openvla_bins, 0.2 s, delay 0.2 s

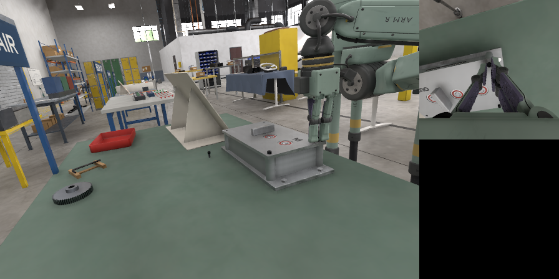R 253 -15 552, 12 95 30, 10 29 -95, 8. Base. Camera 1139, -12 -94 -30

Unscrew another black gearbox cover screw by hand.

129 128 126 117 42 101 0 128 128 128
